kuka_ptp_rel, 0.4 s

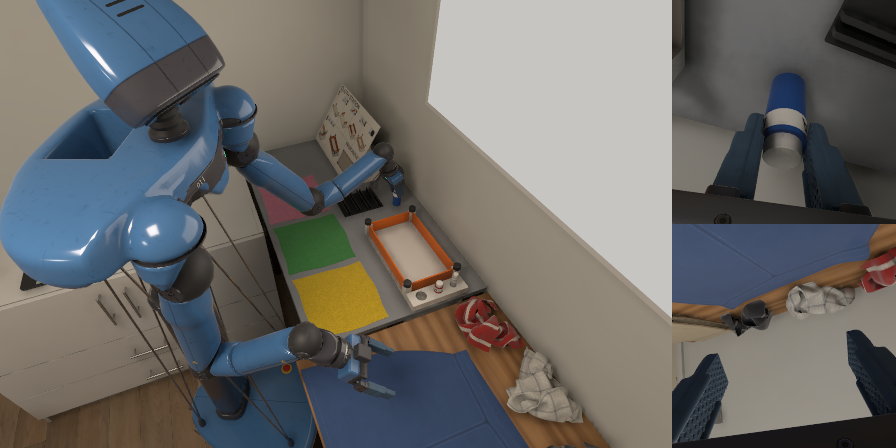R joints 6 -13 142 5 -74 -5, 485 -239 204, 82 0 -57, 0 100 0, 94. L joints 39 27 81 2 -88 -4, 543 579 76, 28 19 -94, -56 83 0, 33. Torso joints 737. Base. Camera 434 -691 1133, -8 71 -70, 100 7 -4

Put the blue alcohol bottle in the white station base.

L: PTP_REL {A1 -0.47, A2 2.46, A3 7.32, A4 -0.15, A5 -9.78, A6 0.70}
L: GRIP(27.3)
